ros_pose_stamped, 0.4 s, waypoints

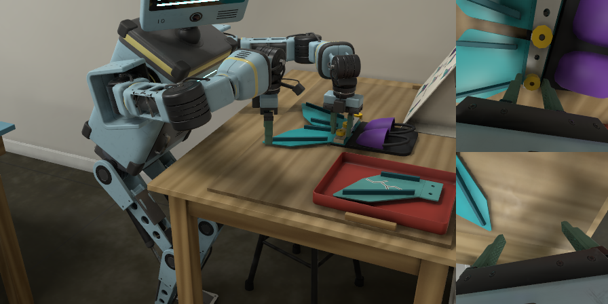R 439 -99 120, -1 0 -100, 43 -90 0, 110. L 589 131 55, 0 0 -100, 100 -3 0, 38. Base. Camera 963 -1298 703, -43 79 -44, 88 47 -3
right_pose: {position: {x: 0.4392, y: -0.0995, z: 0.1204}, orientation: {x: -0.975, y: -0.221, z: 0.003, w: 0.001}}
right_gripper: {position: 0.1096}
left_pose: {position: {x: 0.5887, y: 0.1307, z: 0.0548}, orientation: {x: 0.718, y: 0.697, z: 0.001, w: 0.002}}
left_gripper: {position: 0.0379}
base: {forward: 0.0000, left: 0.0000, turn_left: 0.000}

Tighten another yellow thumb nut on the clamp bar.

right_pose: {position: {x: 0.4392, y: -0.1003, z: 0.1210}, orientation: {x: -0.975, y: -0.221, z: 0.002, w: 0.000}}
right_gripper: {position: 0.1093}
left_pose: {position: {x: 0.5886, y: 0.1309, z: 0.0541}, orientation: {x: 0.331, y: 0.944, z: 0.000, w: 0.003}}
base: {forward: 0.0000, left: -0.0001, turn_left: 0.000}
